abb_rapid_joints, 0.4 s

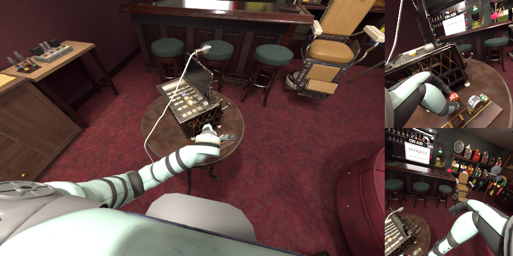R joints 153 74 -81 99 -115 128 -122, 306 -152 666, 27 40 -87, 82 -57 0, 81, tips 13 -10 103, 18 89 104, 3 90 105. L joints 23 5 -47 111 15 -111 129, 423 -18 91, 33 -40 -86, -83 -55 -7, 8, tips 13 -24 104, 13 -53 105, 5 -37 54. Torso joints 413. Base. Head 11 52. Camera 69 13 588, 60 12 -79, 19 -98 0
T_ROB_R: MoveAbsJ [153.2,73.7,-81.3,99.1,-115.3,128.2,-121.7], vmax, fine, tool0;
T_ROB_R: g_MoveTo 80.6;
T_ROB_R: Set_thumb [12.6,-10.3,103.3];
T_ROB_R: Set_index [17.8,89.0,104.3];
T_ROB_R: Set_middle [3.4,89.6,105.3];
T_ROB_L: MoveAbsJ [22.7,5.3,-47.2,111.2,15.3,-110.9,129.5], vmax, fine, tool0;
T_ROB_L: g_MoveTo 8.4;
T_ROB_L: Set_thumb [12.9,-24.2,104.3];
T_ROB_L: Set_index [12.9,-53.0,104.9];
T_ROB_L: Set_middle [5.3,-37.5,53.8];
Set_torso [413.2];
Set_base [0.0,0.0,0.0];
Set_head [11.0,52.1];

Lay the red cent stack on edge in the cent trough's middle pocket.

T_ROB_R: MoveAbsJ [153.2,73.7,-81.3,99.0,-115.3,128.3,-121.8], vmax, fine, tool0;
T_ROB_L: MoveAbsJ [27.2,10.9,-44.4,122.0,29.4,-119.7,116.1], vmax, fine, tool0;
T_ROB_L: g_MoveTo 0.0;
T_ROB_L: Set_thumb [13.9,-35.1,101.4];
T_ROB_L: Set_index [15.0,-43.3,101.9];
T_ROB_L: Set_middle [5.3,-37.4,53.8];
Set_base [0.1,0.0,0.0];
